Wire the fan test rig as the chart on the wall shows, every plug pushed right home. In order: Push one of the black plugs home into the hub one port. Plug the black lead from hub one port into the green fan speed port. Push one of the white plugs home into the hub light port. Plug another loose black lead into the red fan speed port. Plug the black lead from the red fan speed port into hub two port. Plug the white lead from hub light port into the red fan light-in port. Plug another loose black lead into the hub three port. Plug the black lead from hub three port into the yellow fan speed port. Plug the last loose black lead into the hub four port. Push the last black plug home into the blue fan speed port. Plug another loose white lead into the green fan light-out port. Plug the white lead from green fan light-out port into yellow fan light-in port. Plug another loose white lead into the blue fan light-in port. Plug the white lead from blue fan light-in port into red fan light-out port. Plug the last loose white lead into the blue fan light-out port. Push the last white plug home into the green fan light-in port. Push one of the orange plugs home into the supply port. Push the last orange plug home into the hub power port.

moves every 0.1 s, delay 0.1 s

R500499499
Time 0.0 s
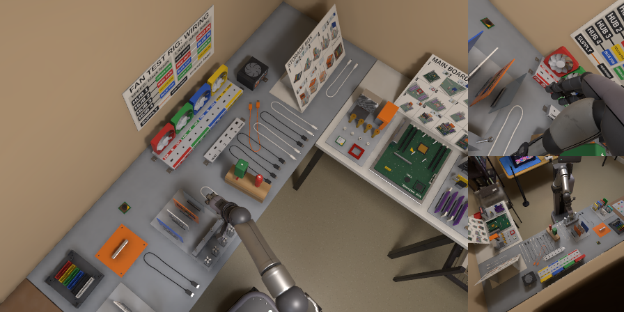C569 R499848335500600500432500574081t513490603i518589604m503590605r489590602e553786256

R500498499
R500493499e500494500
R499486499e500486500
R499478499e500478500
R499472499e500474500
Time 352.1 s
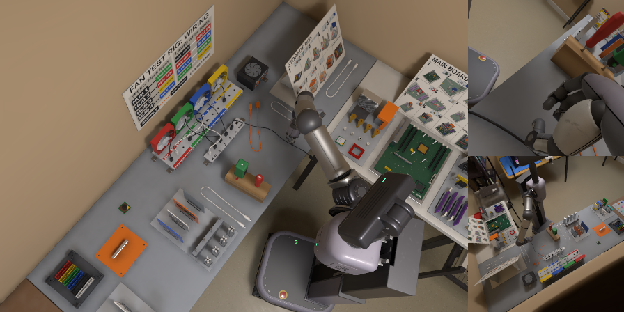C569 R586893426519597487445500416007t515525590i515554592m505536562r492534555e577800401

R507523497498500495500
hold
R501503499
hold
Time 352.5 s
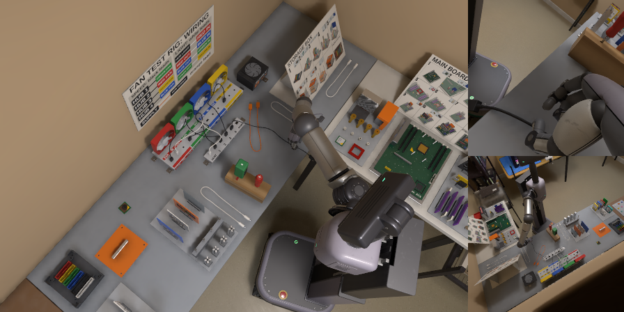C569 R590903424526595483446500416007t515525590i515554592m505536562r492534555e577810403

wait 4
R499499499
hold
hold
R502505497500496500500
R505511496500492500500
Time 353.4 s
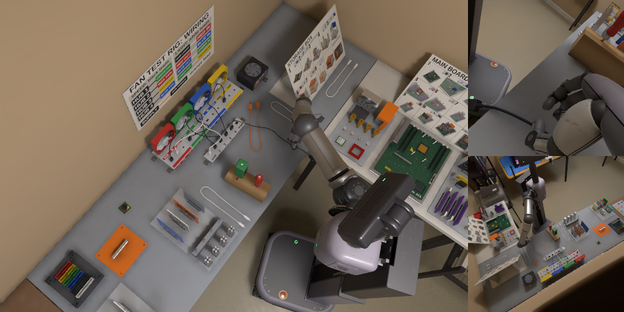C569 R590903425526595484446500416007t515525590i515554592m505536562r492534555e577810403

R507517495500489500500
R506519495500490500500
R504517496
R502513498500497500500
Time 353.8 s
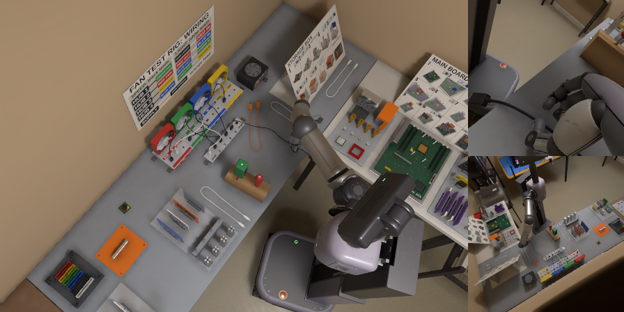C569 R592908423527595486454500411007t515525590i515554592m505536562r492534555e577814402

R501508498
hold
hold
Rt500503500i500496500
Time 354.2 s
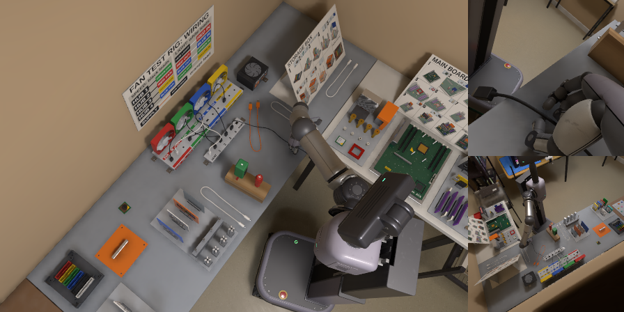C569 R592912423528595487457500410007t515525590i515554592m505536562r492534555e577817402

Rt500504500i501495500
Ri501495500
Ri501495500
Rt500502500i500495500
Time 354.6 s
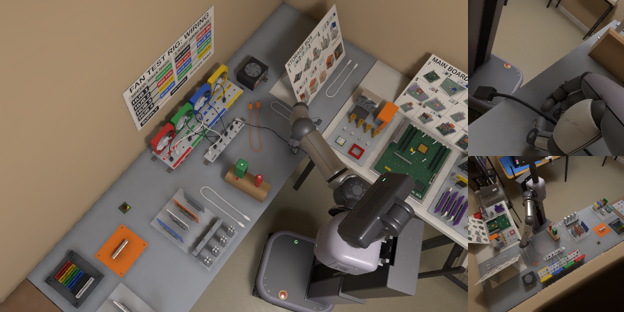C569 R592912423528595487456500410002t515528590i516549592m505536562r492534555e577817402

Rt500502500i500495499
Rt500503500i500496499
Rt500504500i501495499
Rt500504500
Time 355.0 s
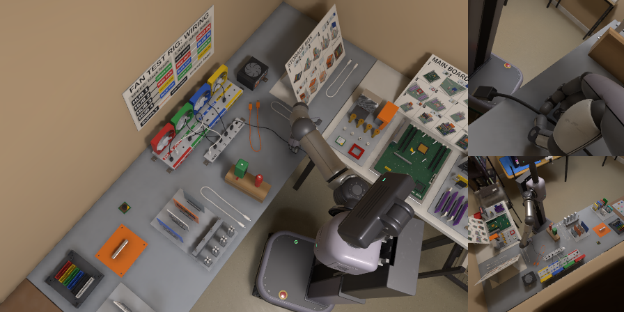C569 R592912423528595487456500410000t515530590i516545592m505536562r492534555e577817402

Rt500504500i501495499
Rt500502499i500497498
Rt500507496i501493495m500500498r500500498
Rt501511493i502489492m500500497
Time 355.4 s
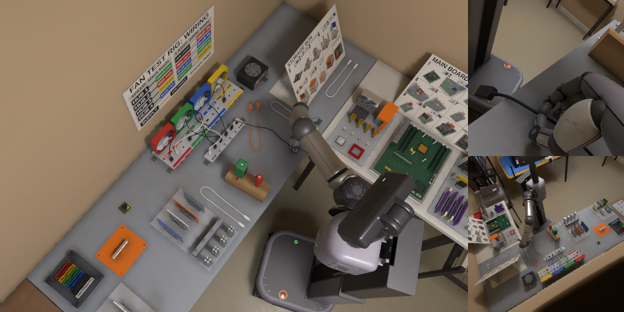C569 R592912423528595487456500410000t515531592i516544593m505536562r492534555e577817402

Rt502513492i503488491r500500497
Rt502512493m500500497
Rr500500498
Rm500500497r500500498
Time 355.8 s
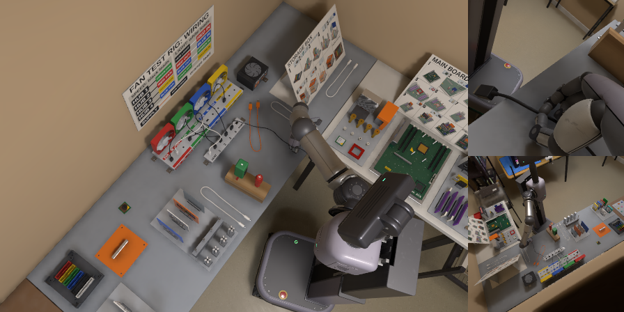C569 R592912423528595487456500410000t515532590i516543592m505537559r492534552e577817402

Rr500500498
Rm500500497r500500498
Rr500500498
Rm500500498r500501498
R500498500m500501498
R499496500r500501499
R497494500r500501499
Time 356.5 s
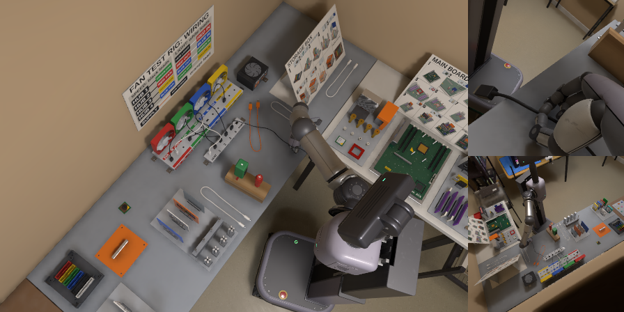C569 R592912423528595487456500410000t515532590i516543592m505537554r492534549e577817402

R494491501
R490490502
R486491504r499501499
R484493504
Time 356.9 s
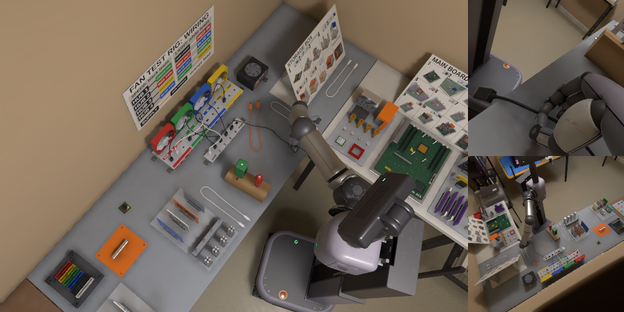C569 R590909424528595487456500410000t515532590i516543592m505538553r492535548e576816402

R483495504
R486497503
R491498501
hold
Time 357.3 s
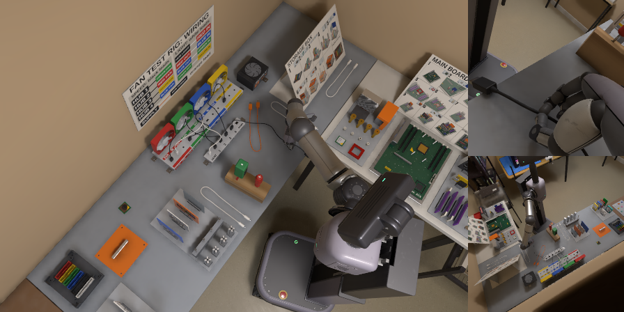C569 R585908426528595487456500410000t515532590i516543592m505538553r491536547e575816401

hold
hold
hold
R498499500
R496499500500499500500
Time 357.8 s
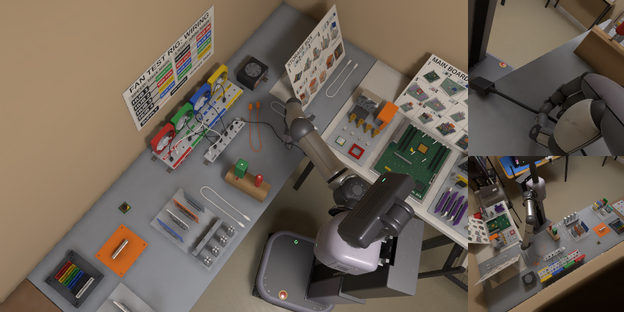C569 R584908426528595487456500410000t515532590i516543592m505538553r491536547e575816401

R491499499
R487500499500498500500e500502500
R482501498500497500500e497504497
R478502499500497500500e497509498
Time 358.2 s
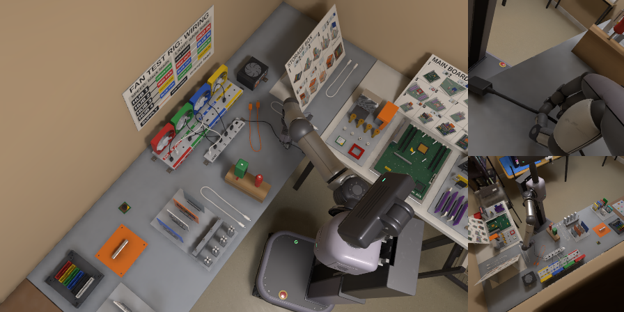C569 R581908426528595487458500409000t515532590i516543592m505538553r491536547e574817401

R475504499500496500500
R473507498500496500500
R474508498500496501500
R475508498500497501500
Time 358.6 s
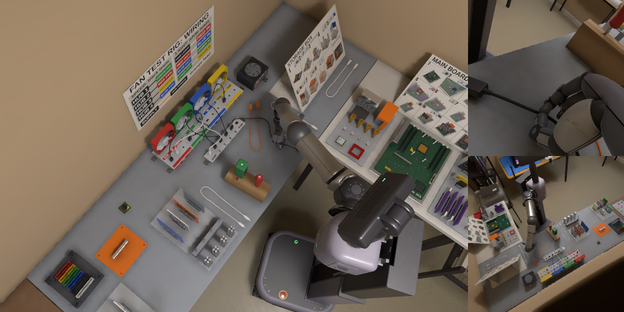C569 R574909426529595488462500408000t515532590i516543592m505538553r491536547e573820400

R478507499500497501500
R481506499500497500500
R486504499
R490503499
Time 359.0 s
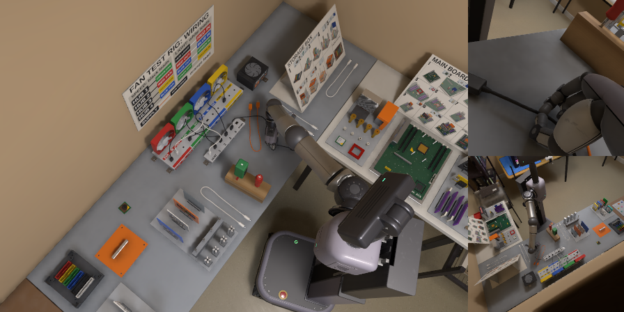C569 R565912427529595489465499406000t515532590i516543592m505538553r491536547e572826398

hold
R498500498
hold
hold
hold
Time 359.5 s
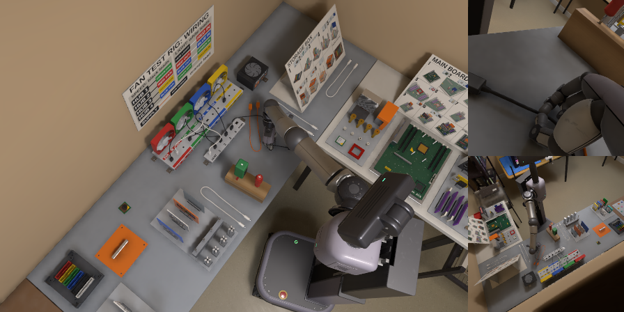C569 R563913427529595489466499406000t515532590i516543592m505538553r491536547e573829398

hold
hold
R501499499
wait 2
R501498499t501510494i502490493r500500501
Rt501506497i501496497m500500503r501499504
R501497499t500493500i499510500m500498505r500500505
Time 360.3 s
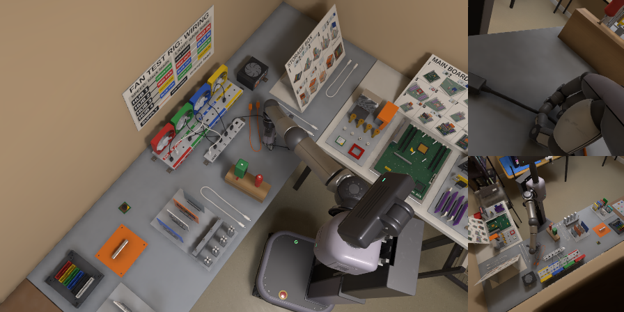C569 R563913427529595489466499406000t515532590i516543592m505538553r491536547e573828398

R501497499t499489501i498514500m500500506r500498507
R500497499t500487501i498515500m500500505
Rt500493500i499508500m500500505
Ri500502500
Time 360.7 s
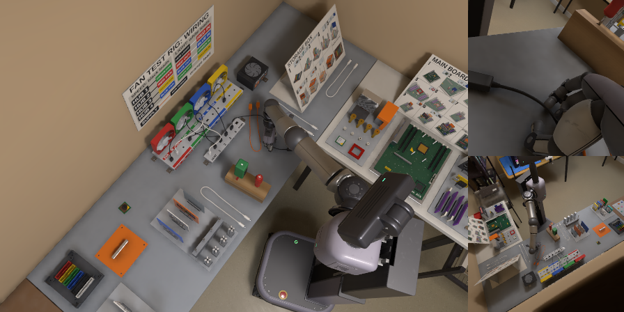C569 R564912427529595489466499406012t514522591i514557591m505537560r491534554e572828398

hold
Rt500501500
hold
hold
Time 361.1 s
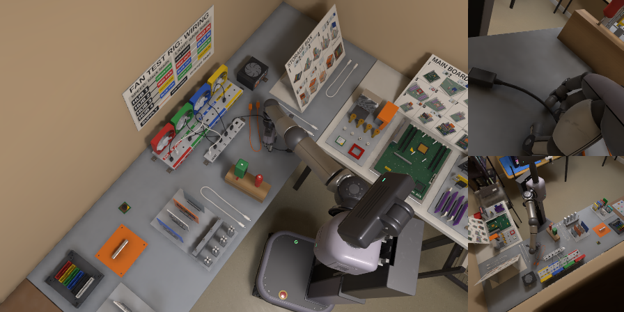C569 R563912427529595489466499406013t515521590i515557592m505536563r491534555e572828398

R502492498500499499500
R503485498500499498500
R509478496498499493500
R515475494497499488500
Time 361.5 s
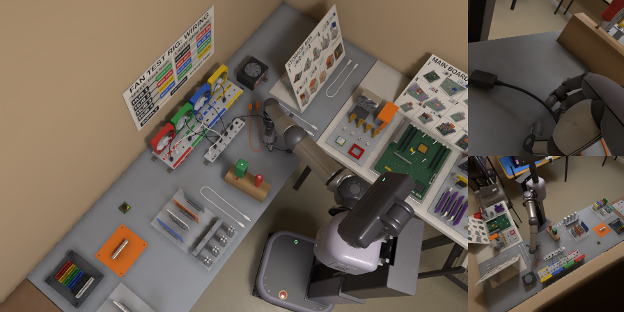C569 R564910426530595489466500406013t515522590i515557592m505536563r491534555e571826398

R520476493496499484500
R520478493495499483500
R518483494496499485500
R514488495497499488500
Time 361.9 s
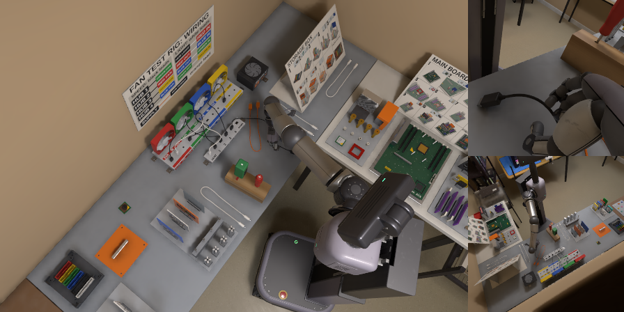C569 R570902424546588484467500405013t515522590i515557592m505536563r491534555e569822396

R509493496
hold
hold
hold
